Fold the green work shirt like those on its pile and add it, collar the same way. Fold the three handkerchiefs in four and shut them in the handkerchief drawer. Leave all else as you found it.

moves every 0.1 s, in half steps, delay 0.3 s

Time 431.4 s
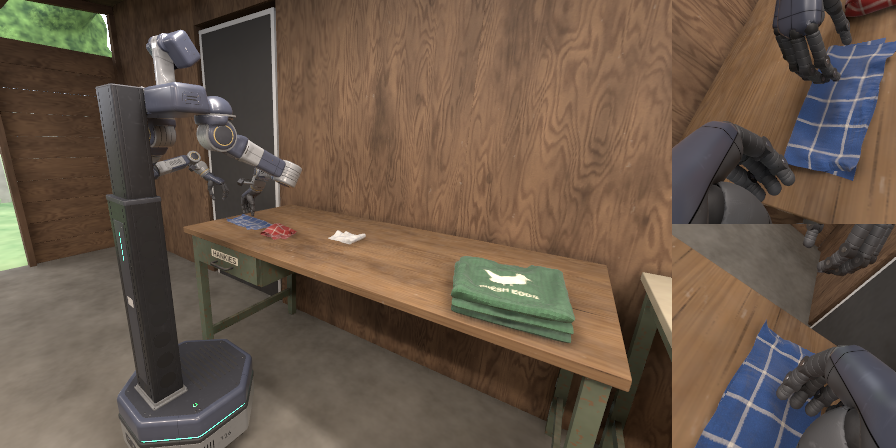C515 R392594644500600500428500570052t516514624i521581626m504582626r488582622l473584609e454536563 L344581671505600502401505486033t515477624i521429625m504429625r488429622l472427610e272553609

R491506520502496500500t500499500m500499500l500499500 L488484496502470492500t500501500m500501500r500501500l500501500e560556454
R491506518t500499500r500499500 L488486496502470492500t500497500e608582450
R493504518500498500500 L488488494502470492500t500501500e612570458
R496502510 L492492494500480496500e567536476
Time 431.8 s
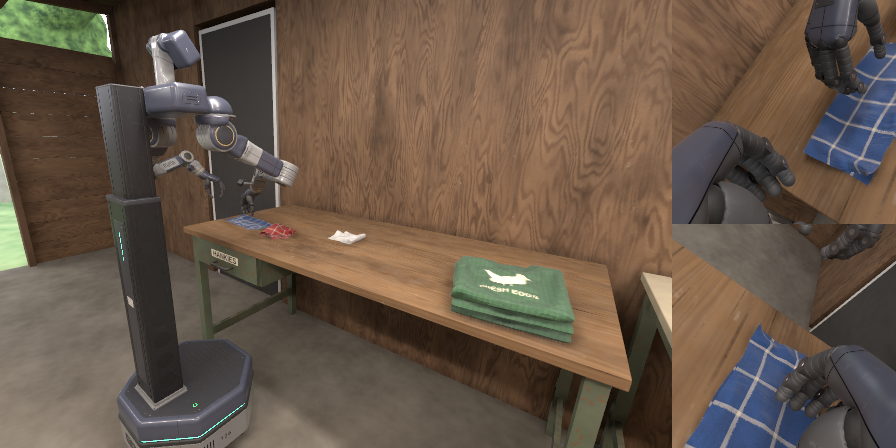C515 R390596649500600500427500568050t515515624i521580626m504580626r488581622l473582610e450536567 L342578671511599506408513464030t515474624i521430625m504430625r488429621l472427610e278561598

hold
R498498498
hold
hold
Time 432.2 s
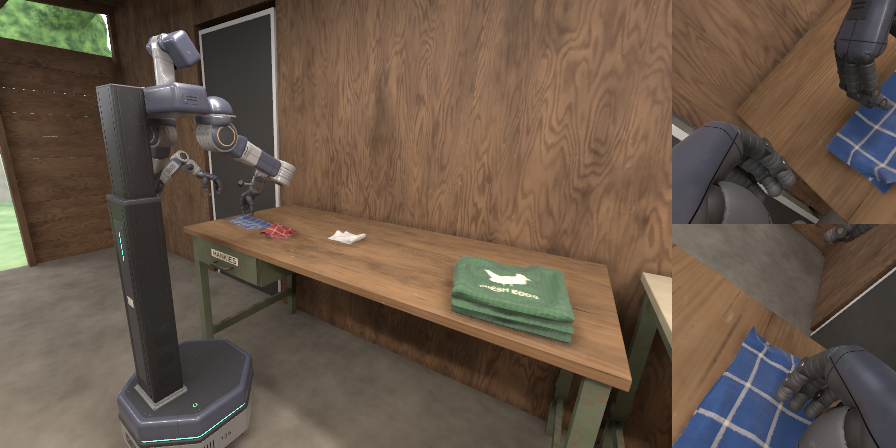C515 R389597652500600500426500567050t515514624i521580626m504580626r488580622l473582610e448536570 L340576670515598509417518448030t515475624i521431625m504431625r488430621l472428610e294570591

hold
hold
L500498496
L500498496
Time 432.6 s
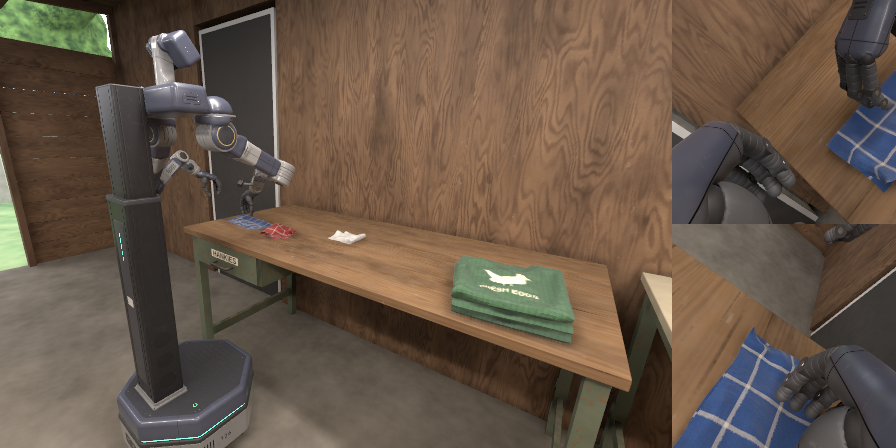C515 R389597652500600500426500567050t515514624i521580626m504580626r488580622l473582610e447536570 L340576670515599509416517448030t515475624i521431625m504431625r488430621l472428610e293570592

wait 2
R500514496
R500528496
R498534496
R498532496
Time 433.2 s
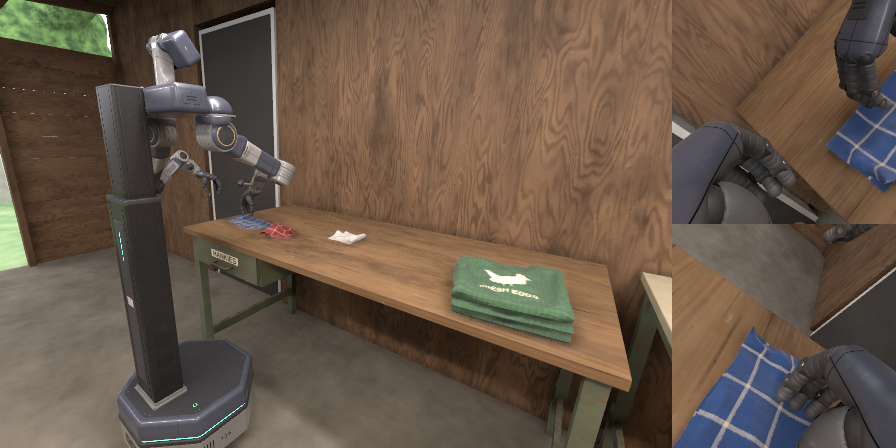C515 R389599652500600500426500567050t515514624i521580626m504580626r488580622l473582610e447536569 L340576670515599509416517448030t515475624i521431625m504431625r488430621l472428610e293570592

R498526496
R500522498e494504502
R500516498
R502512498
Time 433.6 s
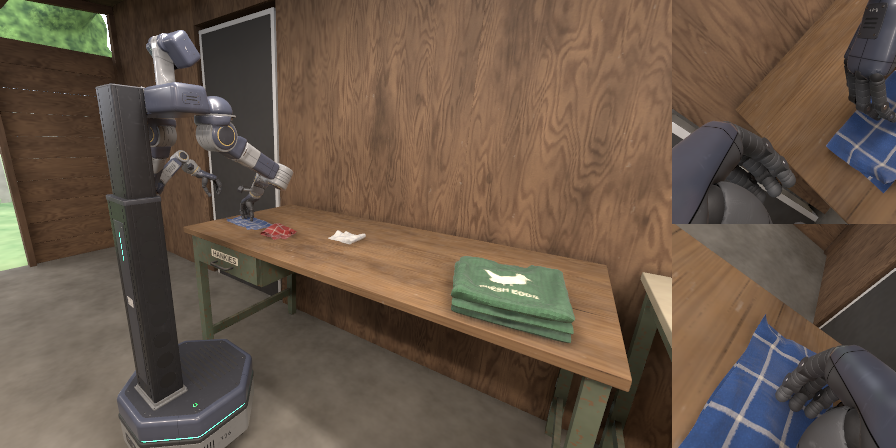C515 R388606652500600500426500567050t515514624i521580626m504580626r488580622l473582610e445540569 L340576670515599509416517448030t515475624i521431625m504431625r488430621l472428610e293570592

hold
hold
hold
Rt500501500i500499500r500497500l500497500
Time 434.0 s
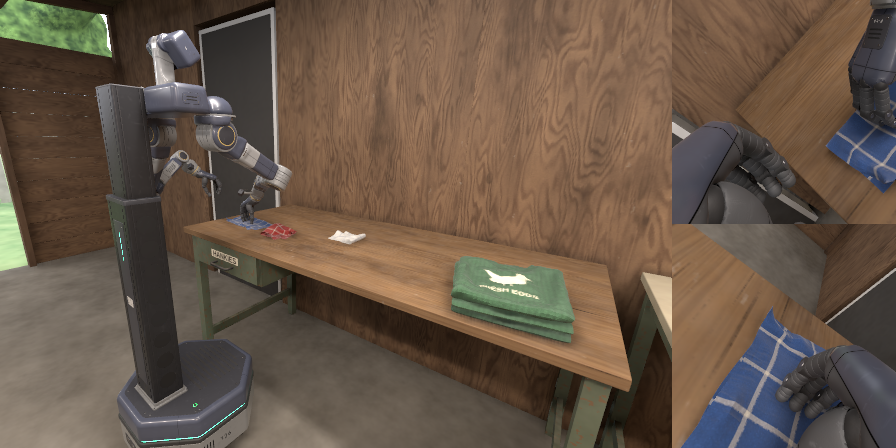C515 R389608652500600500426500567050t515514624i521579626m504579625r488580622l473582610e444540569 L340576670515599509416517448030t515475624i521431625m504431625r488430621l472428610e293570592

Rt500506500i500497500m500498500r500494500l500494500
Rr500494500
Rt500506500i500497500
Rt500506499i500497499m500497499r500497500l500497500
Ri500497499r500497500
Rt500505500i500497500m500497500l500497500
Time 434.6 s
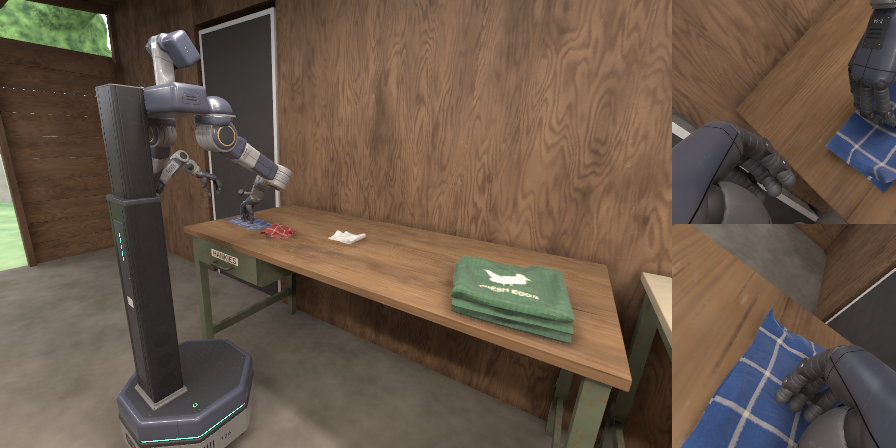C515 R389607652500600500426500567046t515517625i521577626m504578625r488574622l473576610e444540569 L340576670515599509416517448030t515475624i521431625m504431625r488430621l472428610e293570592

Rt500504500r500498500
Ri500498500m500498500r500498500l500498500
Rt500504499i500497500m500497500r500497500l500497500
Rt500504500
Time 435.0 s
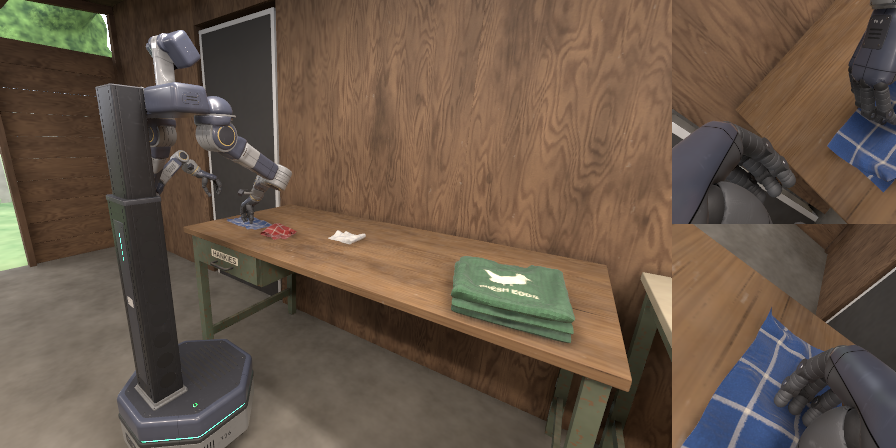C515 R389608652500600500426500567038t515521624i521573625m504575625r488571622l472573610e444540569 L340576670515599509416517448030t515475624i521431625m504431625r488430621l472428610e293570592

Rm500497500
Rt500503500i500498500r500498500l500498500
Rt501504499i500497500m500497500r500498500l500498500
Rr500498500l500498500
Rt500504500i500497500m500498500r500498500l500498500
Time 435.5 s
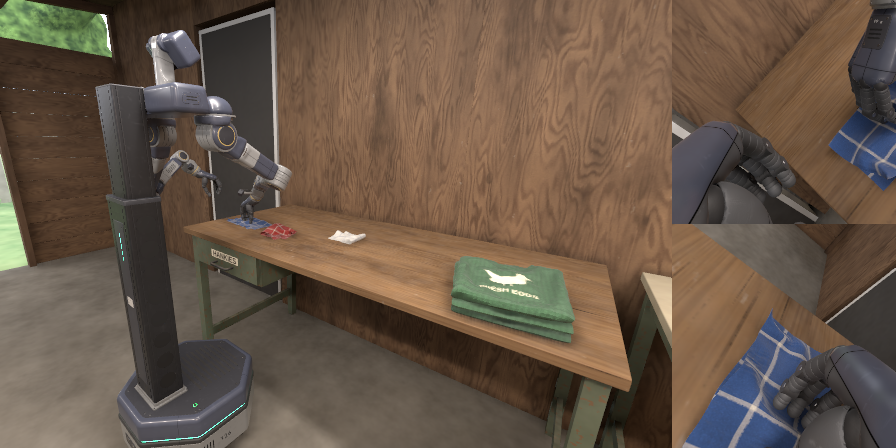C515 R389608652500600500426500567032t515524624i521571625m504572625r488568622l472570610e444540569 L340576670515599509416517448030t515475624i521431625m504431625r488430621l472428610e293570592

hold
Rt500502500m500498500r500498500l500498500
Rt500503500i500497500m500498500r500498500l500498500
Rm500498500r500498500l500498500
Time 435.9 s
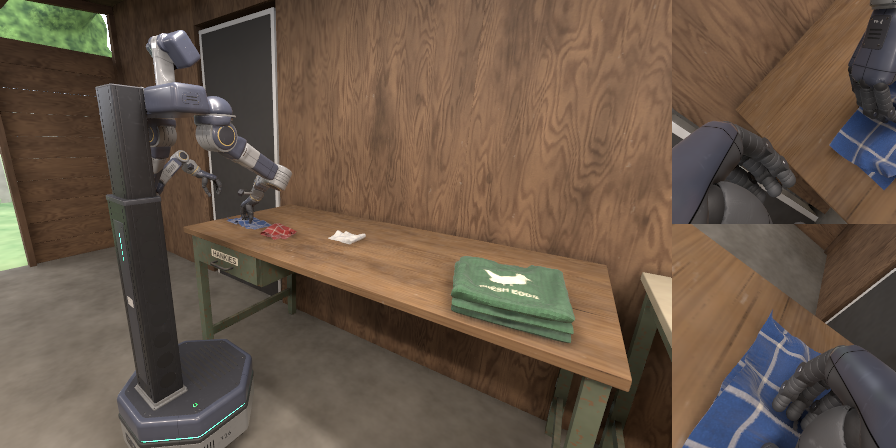C515 R388608652500600500426500567026t515528624i521569625m504569625r488565622l472567610e444540569 L340576670515599509416517448030t515475624i521431625m504431625r488430621l472428610e293570592

Ri500497500m500498500r500498500l500498500
Rt500503499i500497499m500497500r500498500l500498500
Ri500497499r500498500l500498500
hold
R500502496t500502500
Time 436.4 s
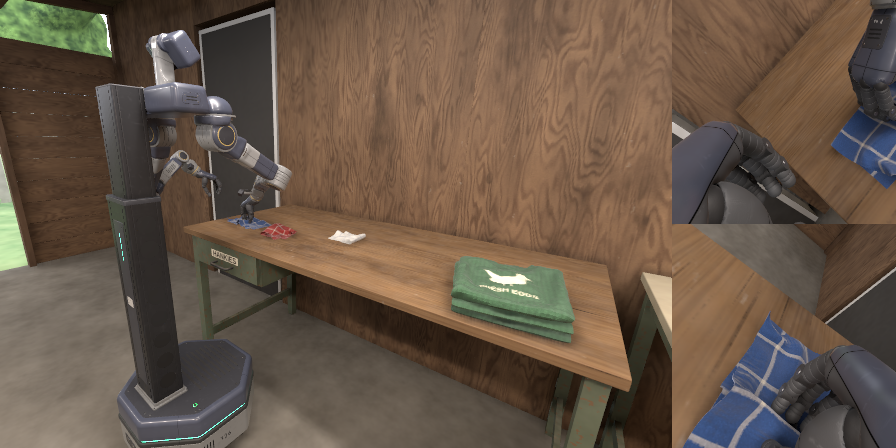C515 R389608652500600500426499567021t515530624i521566625m504566625r488562622l472564610e444540569 L340576670515599509416517448030t515475624i521431625m504431625r488430621l472428610e293570592

Rt500501500
Ri500499500r500499500l500499500
Rm500499500
Rt500503500i500498500
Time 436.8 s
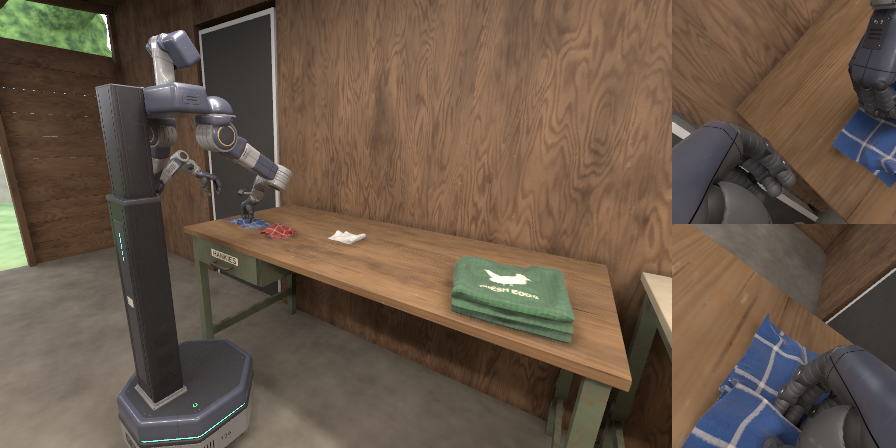C515 R389608652500600500426500567016t515533623i521563625m504564625r488560622l472562610e444540569 L340576670515599509416517448030t515475624i521431625m504431625r488430621l472428610e293570592

Rt500504499i500497500m500498500
R500500496r500499500l501499500
Rt500503499i500497499m500498500r500498500l501498500
hold
Rt500502500i500498500
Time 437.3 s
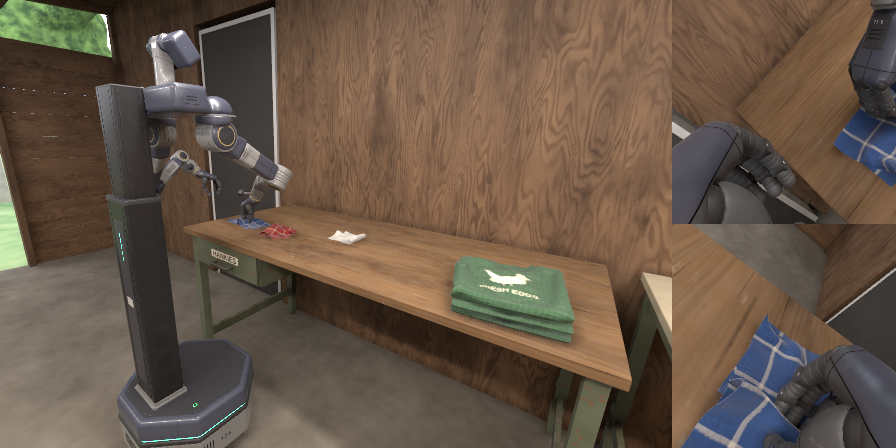C515 R388608652500600500426500567009t515537622i521560624m504562624r488559622l473561610e444540569 L340576670515599509416517448030t515475624i521431625m504431625r488430621l472428610e293570592

hold
Rm500499500
Rt500502500i500498500m500498500r500499500l500499500
Rr500498500
Rt500503500l500498500
Rt500503499i500498499m500498499r500498500
Rl500498500
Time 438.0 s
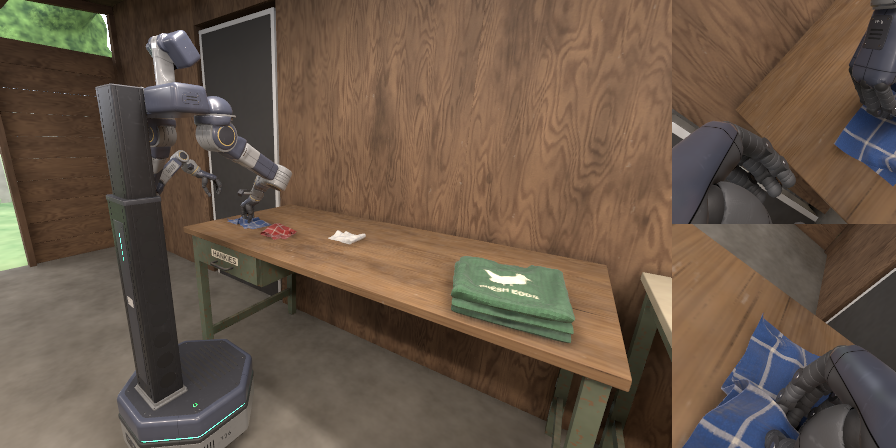C515 R388608652500600500426500567007t516538623i521559625m504561625r488557622l473559610e444540569 L340576670515599509416517448030t515475624i521431625m504431625r488430621l472428610e293570592

Rt500503499m500497500
Ri500498500
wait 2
Rt500504499r500499500
hold
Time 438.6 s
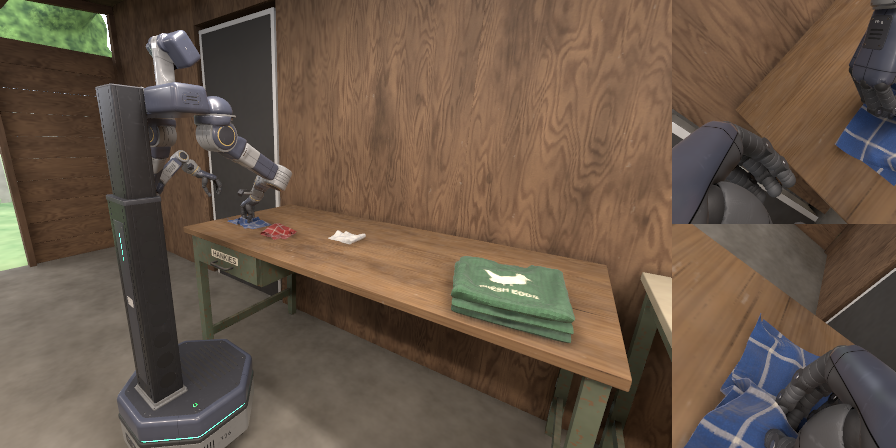C515 R388608652500600500426500567004t516539623i521557625m504559625r488555622l473557610e444540569 L340576670515599509416517448030t515475624i521431625m504431625r488430621l472428610e293570592

Rl500499500
Ri500498499
Rm500498499
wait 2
R500498498t500504499i500497500m500498500
Rt500505498i500497499
R500496498i500496499
R500494498t500505498m500498499r500499500l500499500
R500492498
R500490498
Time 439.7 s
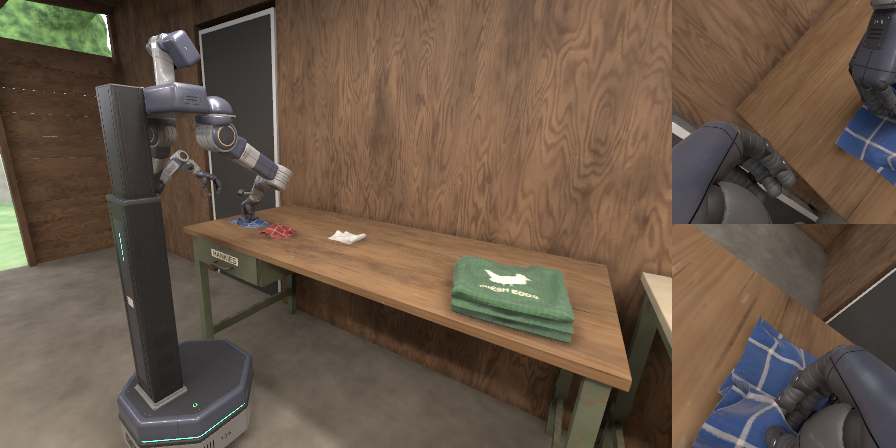C515 R389608652500600500426500567001t516541622i521557625m504558625r488554622l473556610e444540569 L340576670515599509416517448030t515475624i521431625m504431625r488430621l472428610e293570592

R502486498
R502480496
R500474496
R498466498
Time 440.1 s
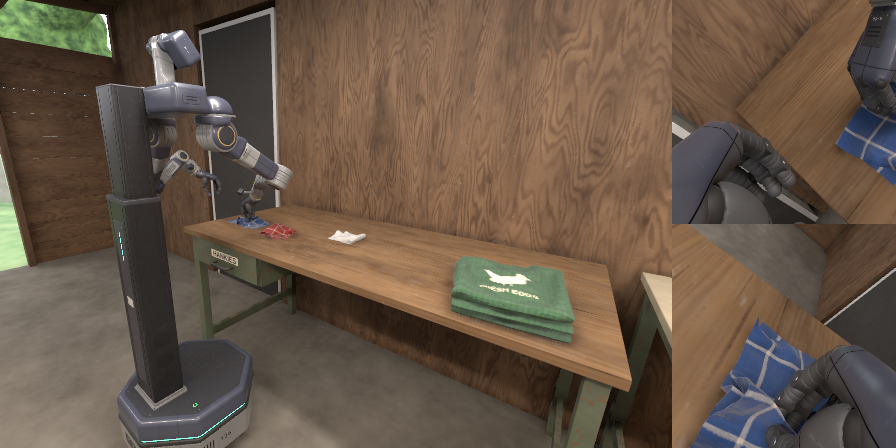C515 R388606652500600500426500567000t517541622i521556625m504557624r488553622l473555610e445539569 L340576670515599509416517448030t515475624i521431625m504431625r488430621l472428610e293570592

R500460498
R500454496
R500450498e514472507
R500444498
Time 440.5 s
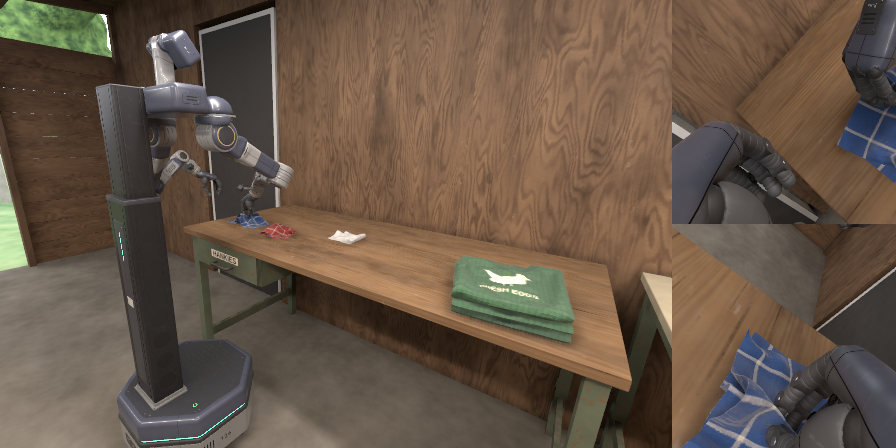C515 R389600652500600500426500567000t516541622i521556625m504557624r488553622l473555609e447537569 L340576670515599509416517448030t515475624i521431625m504431625r488430621l472428610e293570592

R500442496
R500442496
R500442498
R500444498
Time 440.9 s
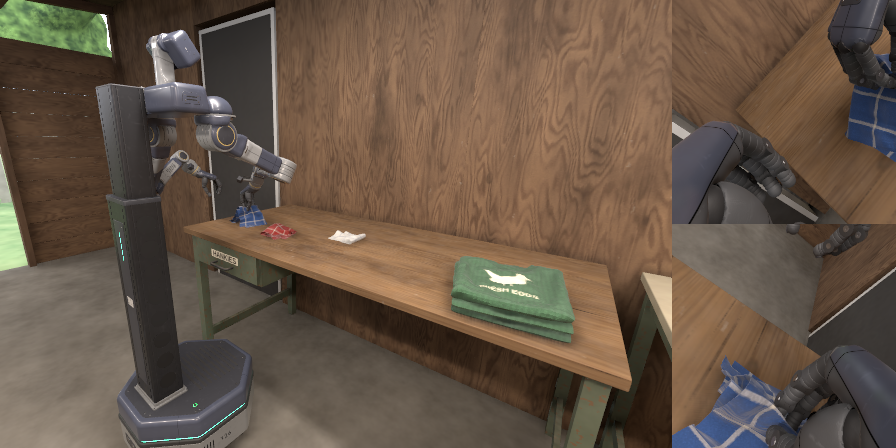C515 R389588652500600500426500567000t516541622i521556625m504557624r488553622l473555609e450531570 L340576670515599509416517448030t515475624i521431625m504431625r488430621l472428610e293570592

R500448498e508470508
R500454498
R500474496
hold
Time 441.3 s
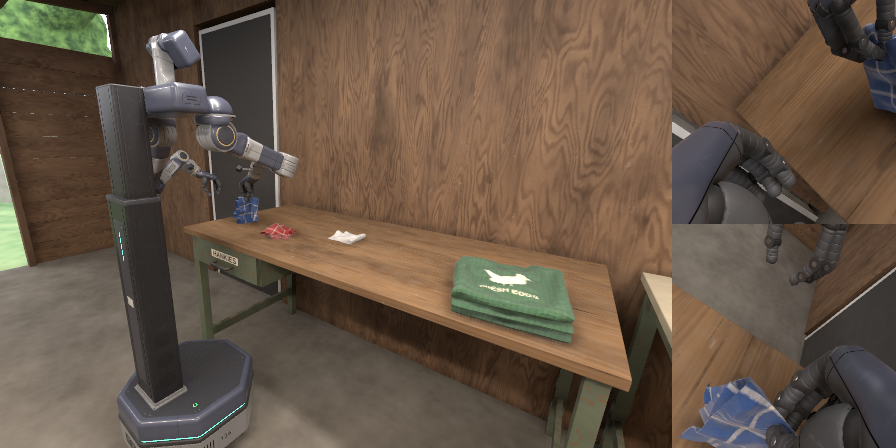C515 R388576652500600500426500567000t516541622i521556625m504557624r488553622l473555609e452525571 L340576670515599509416517448030t515475624i521431625m504431625r488430621l472428610e293570592

hold
hold
hold
hold
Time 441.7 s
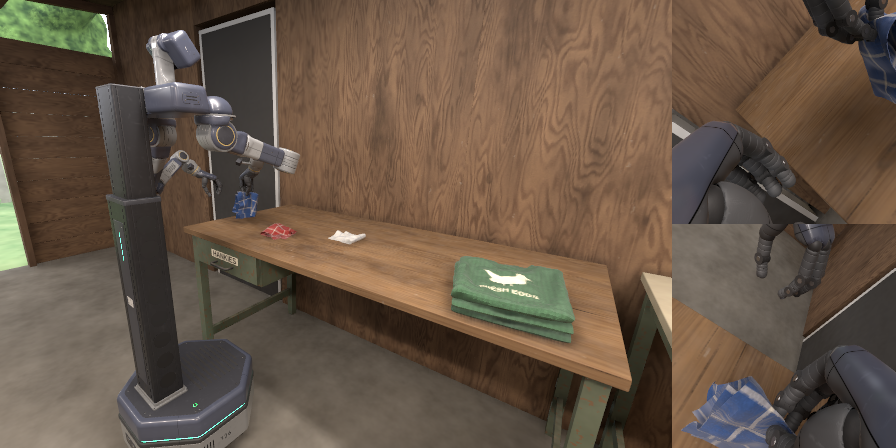C515 R389572652500600500426500567000t516541622i521556625m504557624r488553622l473555609e453524572 L340576670515599509416517448030t515475624i521431625m504431625r488430621l472428610e293570592

hold
hold
hold
hold
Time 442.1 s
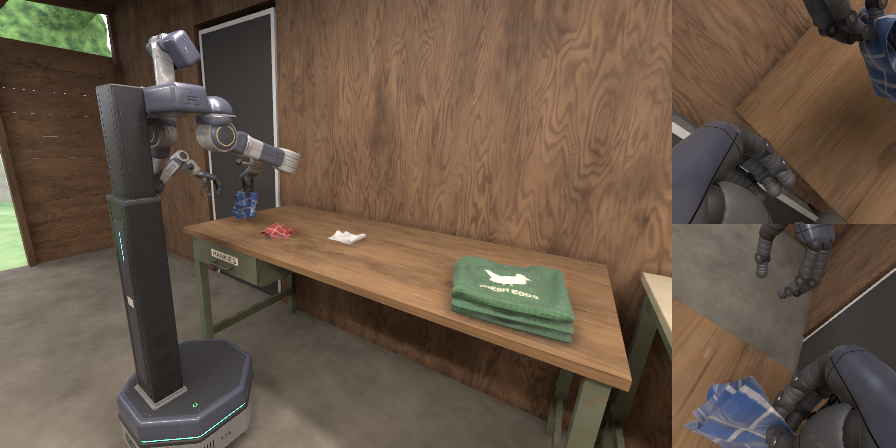C515 R388572652500600500426500567000t516541622i521556625m504557624r488553622l473555609e453524572 L340576670515599509416517448030t515475624i521431625m504431625r488430621l472428610e293570592

hold
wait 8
B498499500
B491498500
R500496496 B482496500
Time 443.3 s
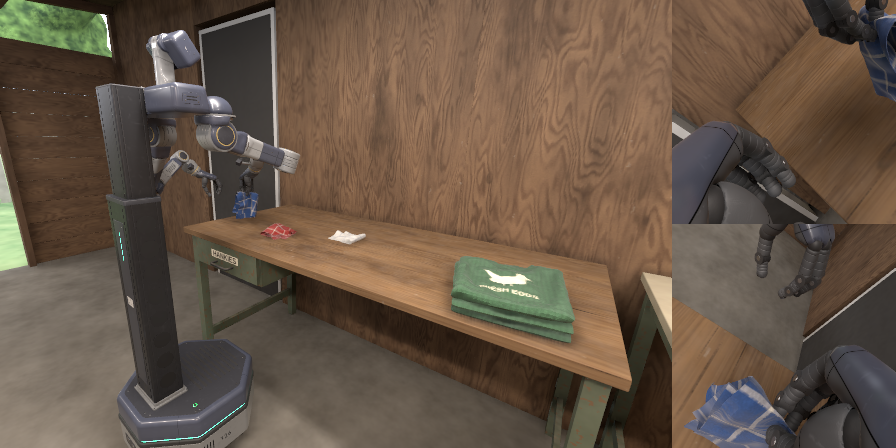C515 R388572652500600500426500567000t516541622i521556625m504557624r488553622l473555609e453524572 L340576670515599509416517448030t515475624i521431625m504431625r488430621l472428610e293570592

B473493500
B466491500
L500496492502500500500 B458489499
B452488499
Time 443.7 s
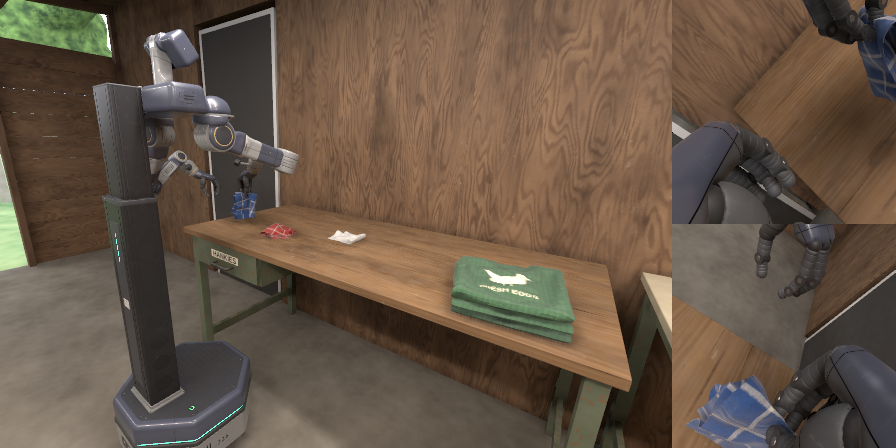C515 R386572646500600500426500567000t516541622i521556625m504557624r488553622l473555609e450524565 L337576664515599509416517448030t515475624i521431625m504431625r488430621l472428610e290570585

B446487500
B442485500
B438484499
B435484499
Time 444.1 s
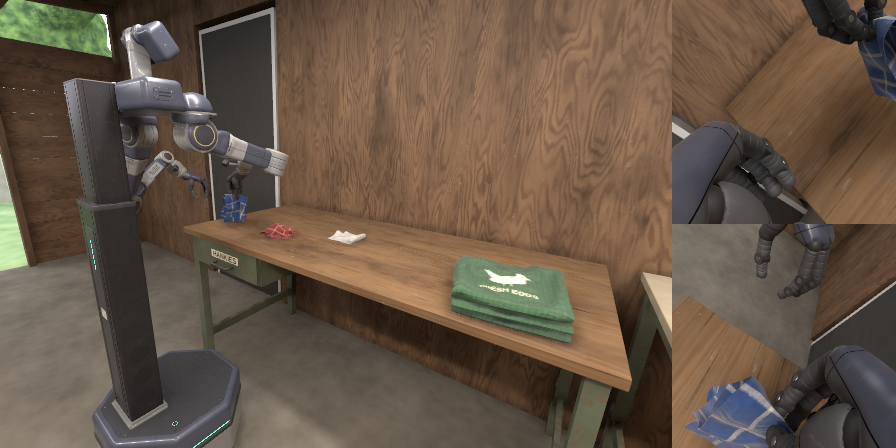C515 R376572623500600500426500567000t516541622i521556625m504557624r488553622l473555609e441524545 L327576641515599509416517448030t515475624i521431625m504431625r488430621l472428610e282570565

L500498496 B434483499
B434483500
B435484500
B437484499
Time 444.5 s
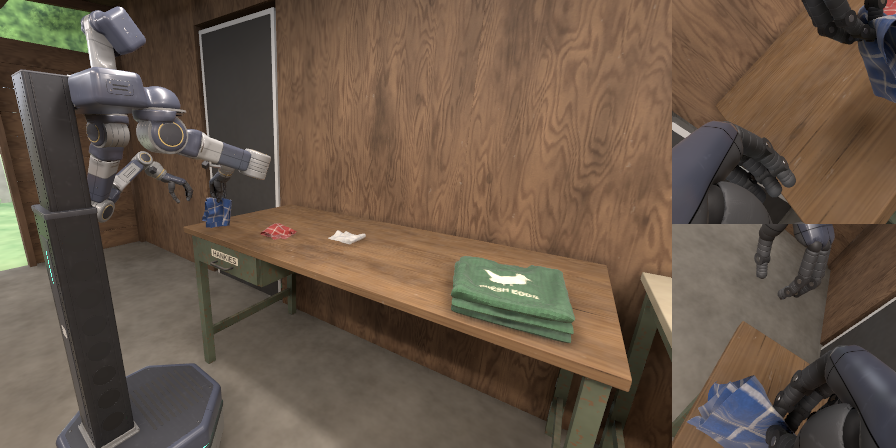C515 R364572595500600500426500568000t516541622i521556625m504557624r488553622l473555609e429524518 L315576614515598509416517448030t515475624i521431625m504431625r488430621l472428610e270570539

B440485499
B445486500
B450487500
B456489499
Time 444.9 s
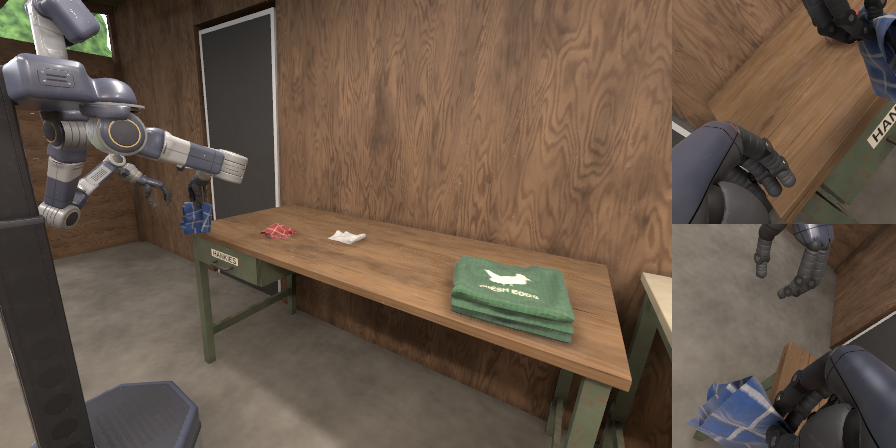C515 R352572569500600500426500568000t516541622i521556625m504557624r488553622l473555609e417524492 L303575588515598509416517449030t515475624i521431625m504431625r488430621l472428610e258570512

B463491499
B471493500
B480494500
B488497500
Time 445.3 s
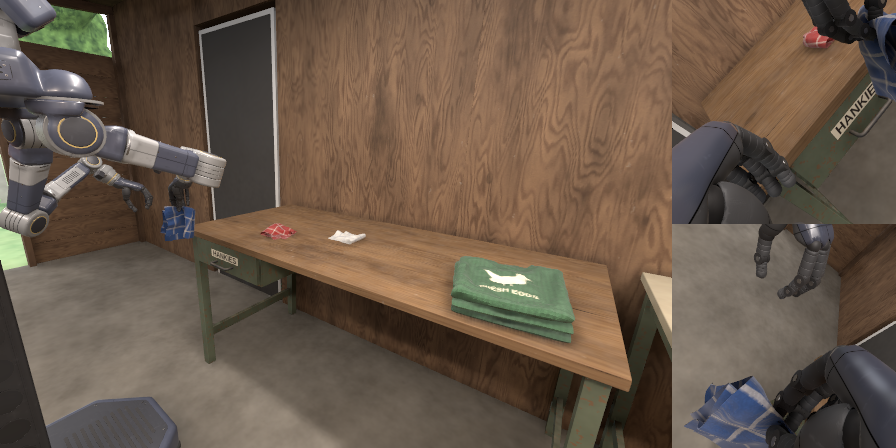C515 R345571553500600500426500568000t516541622i521556625m504557624r488553622l473555609e408524473 L296575572515598509416518449030t515475624i521431625m504431625r488430621l472428610e249570494

hold
hold
B500500500
hold
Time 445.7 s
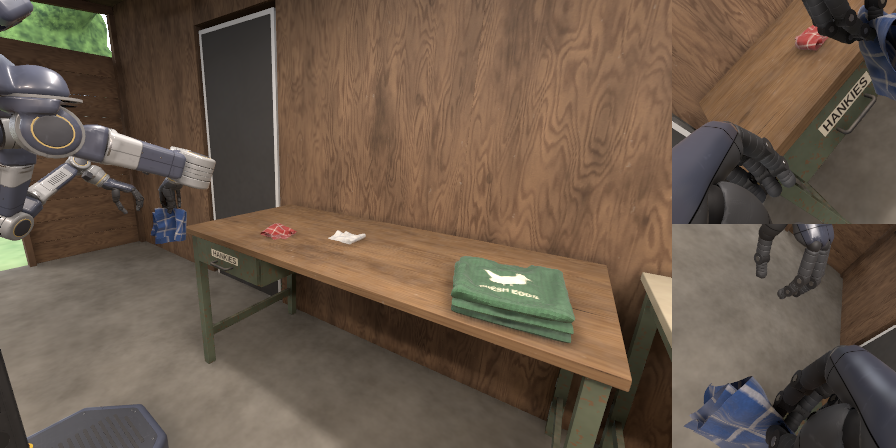C515 R342571548500600500426500568000t516541622i521556625m504557624r488553622l473555609e406524468 L294575566515598509416518449030t515475624i521431625m504431625r488430621l472428610e247570488

hold
hold
R500506496e500508500 L500506496e500508502
R500520500e498520500 L500520498e498520502
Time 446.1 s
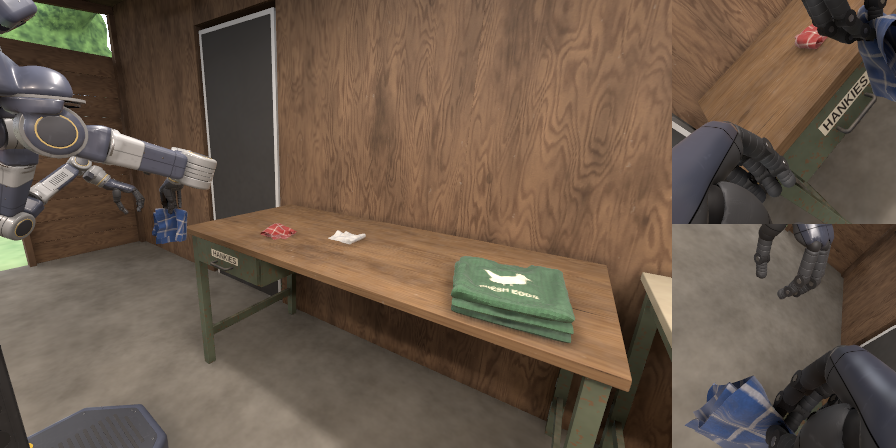C515 R342572548500600500426500568000t516541622i521556625m504557624r488553622l473555609e406524468 L294576567515598509416517449030t515475624i521431625m504431625r488430621l472428610e247570488

R500532500e498534500 L500532500e498532502
R500542498e498542500 L500542498e502540500
R500550496e498548498 L500550496e508546494
R500548496e498548498 L500548496e506544496
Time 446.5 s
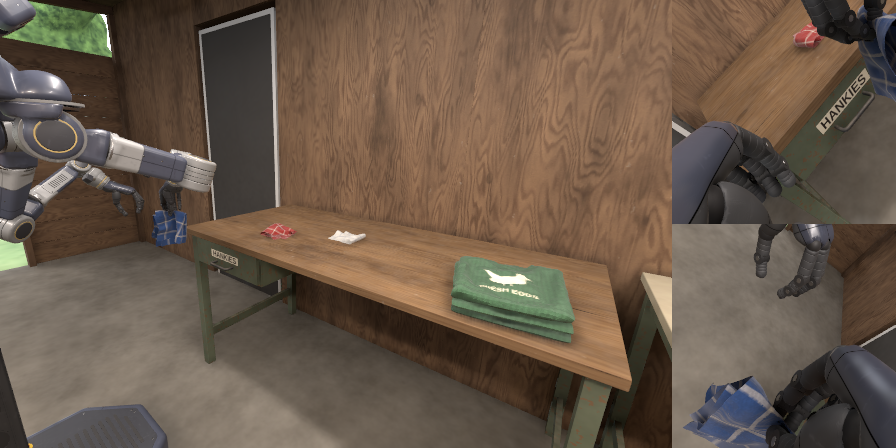C515 R342577548500600500426500568000t516541622i521556625m504557624r488553622l473555609e406528468 L294581567515598509416517449030t515475624i521431625m504431625r488430621l472428610e247574488

R502542496e500542500 L500542498e500540500
R500538498e500540500 L500538498e498540502
R500538498e500540500 L500538498e498540502
R500534498e500538502 L500534498e496538504
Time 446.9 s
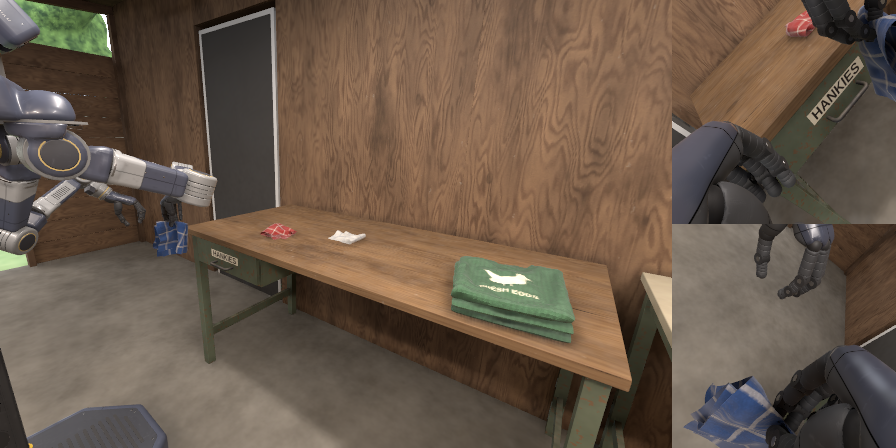C515 R342587548500600500426500568000t516541622i521556625m504557624r488553622l473555609e406538467 L294591567515598509416517449030t515475624i521431625m504431625r488430621l472428610e248584487

R500534498e500538500 L500534496e496538504
R500538498e500542500 L500538496e500540500
R500538496e500540500 L500538498e500540502
R500540496e500540500 L500540498e500540502
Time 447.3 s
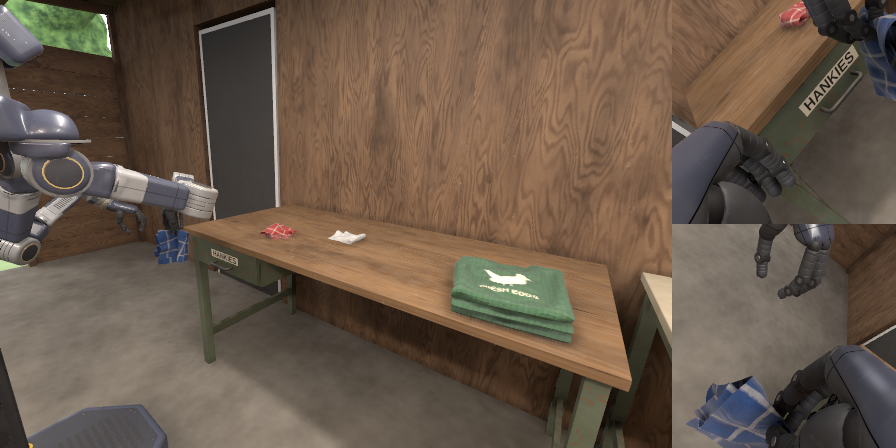C515 R342595548500600500426500568000t516541622i521556625m504557624r488553622l473555609e406547467 L294599567515598509416517449030t515475624i521431625m504431625r488430621l472428610e248593487

R500538498e500540500 L500538498e498540502
R500536498e500540500 L500536498e496540502
R500530498e500536502 L500530498e492536506
R500520498e502528502 L500520496e490528508
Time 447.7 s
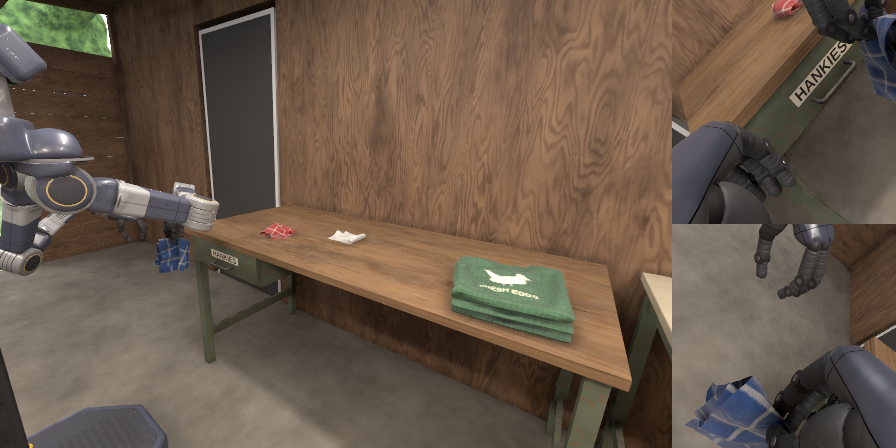C515 R342604548500600500426500568000t516541622i521556625m504557624r488553622l473555609e406556467 L294608567515598509416517449030t515475624i521431625m504431625r488430621l472428610e248602487

hold
hold
R500498496
hold
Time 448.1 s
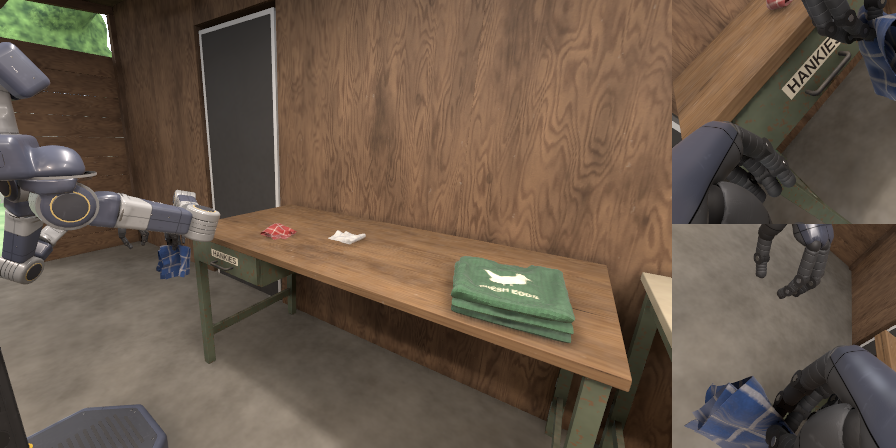C515 R342609548500600500426500568000t516541622i521556625m504557624r488553622l473555609e406561468 L293613567515598509416517449030t515475624i521431625m504431625r488430621l472428610e247608488

hold
hold
R521490485500502500500 L514498499502498498500e522508499
R541480474500506500500 L526498501504494496500e542516494
R551474470500508500500 L532500499504492494500e550516490
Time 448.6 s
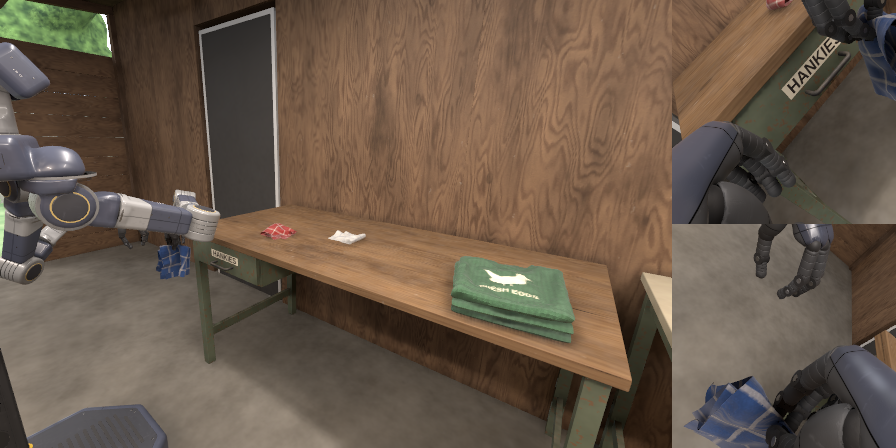C515 R342609548500600500426500568000t516541622i521556625m504557624r488553622l473555609e406561467 L294613566515598509416517449030t515475624i521431625m504431625r488430621l472428610e247608488

R549474470500508500500 L532500499504494494500e548514488
R547476470500506500500 L528500499504494496500e544512490
R547476470500506500500 L528500499504492496500e542510488
R547476470500506500500 L530498501504492494500e539506485
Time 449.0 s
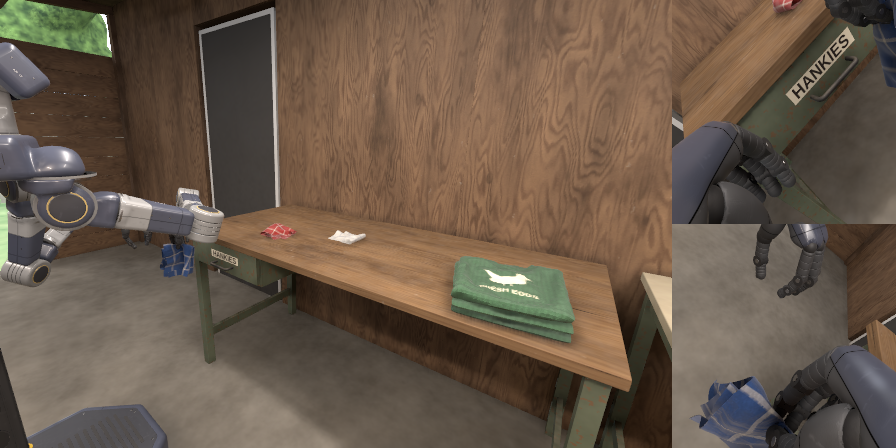C515 R352604542500600500430500572000t516541622i521556625m504557624r488553622l473555609e413560460 L300613567518598513419522445030t515475624i521431625m504431625r488430621l472428610e257611486

R547476470500506500500 L530498501504494494500e535504485
R547476470500506500500 L528500499504494494500e533504485
R547476470498508500500 L528500499504494494500e529504483
R547476470498508500500 L530500499504494496500
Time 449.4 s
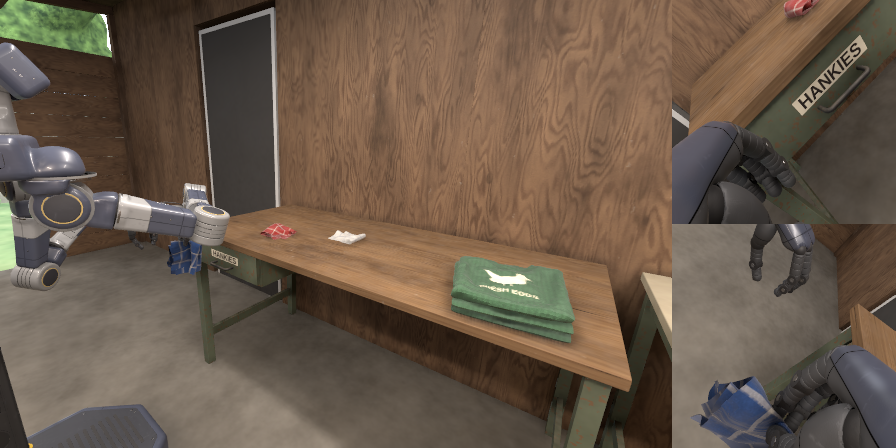C515 R361600537500600501433500574000t516541622i521556625m504557624r488553622l473555610e419558451 L306613568521597516423526442030t515475624i521431625m504431625r488430621l472428610e266612483

R547476472500506500500 L530500501504494496500
R547476472500506500500 L530500501504492494500
R547476470500506500500 L530500499506492494500
R547480468500506498500e516490459 L538506495506494494500
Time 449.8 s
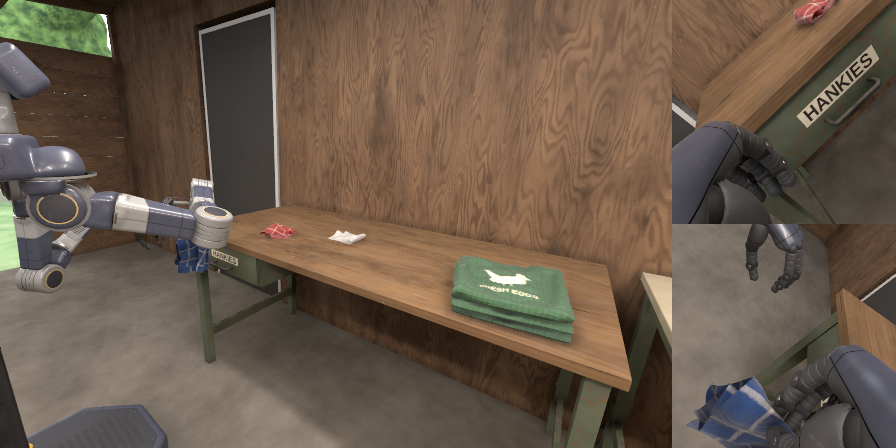C515 R373594530500600500438500578000t516541622i521556625m504557624r488553622l473555610e424557442 L313613568524595520427531439030t515475624i521431625m504431625r488430621l472428610e271613480

R545484466500506500500e514490458 L548512494506494494500
R545486466498508500500 L550514494506494494500
R547486466498508500500 L550514494506494494500
R547486466500506500500 L550514496506492494500
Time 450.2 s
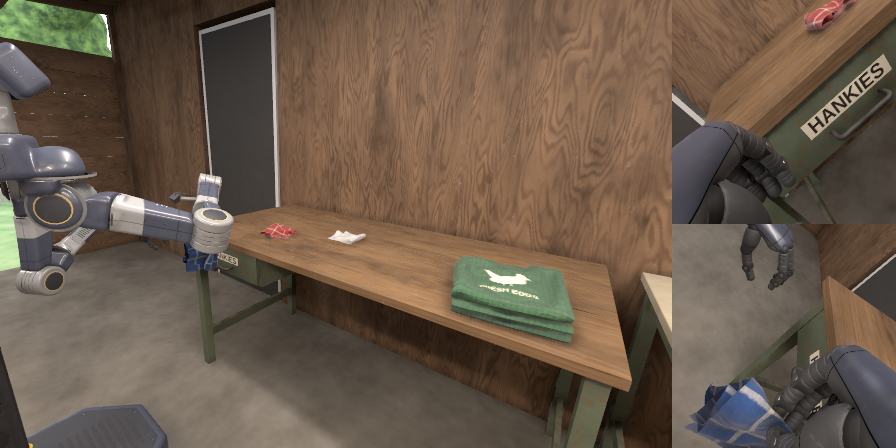C515 R384590523500600501442499581000t516541622i521556625m504557624r488553622l473555610e427556432 L322615568527593525432537437030t515475624i521431625m504431625r488430621l472428610e276612474

R545488466500506500500 L550514494506494494500
R545486468500506500500e505494460 L550516494508494494500
R545486466500506500500 L550516494508494492500e521492475
R545486466500506498500 L550514494506494492500e519492479
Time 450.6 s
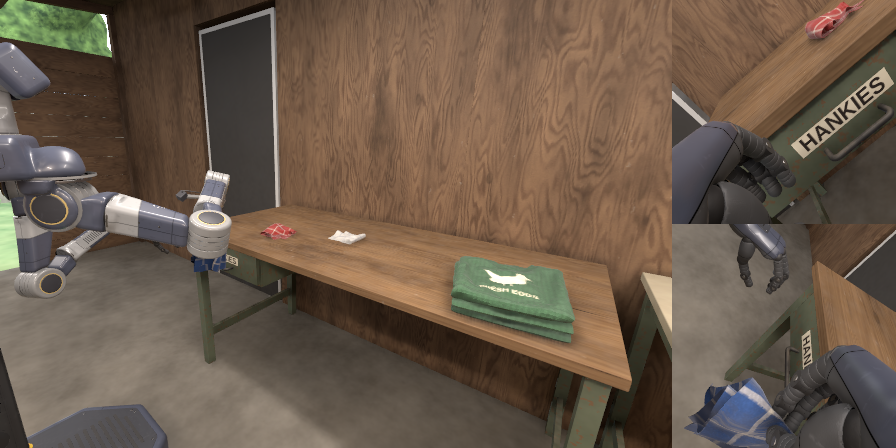C515 R395587515500600500446500584000t516541622i521556625m504557624r488553622l473555609e428556423 L334618567529591531437542435030t515475624i521431625m504431625r488430621l472428610e280611468

R545486466500506500500 L548514494506492494500
R545486468498506500500 L548514496506492494500
R545486468498506500500 L550516494506494494500
R545486468500506500500 L550516494506494494500
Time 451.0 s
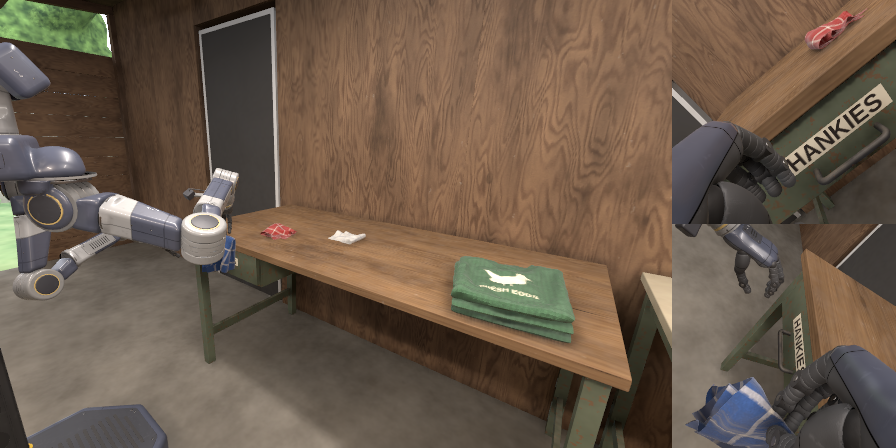C515 R404584509500600501450500586000t516541622i521556625m504557624r488553622l473555609e429555413 L344621566531588536441548435030t515475624i521431625m504431625r488430621l472428610e285610463

R543488470500506500500e499492468 L546514496506494494500
R525492479e499494478 L528506497
R506496492500502498500
hold
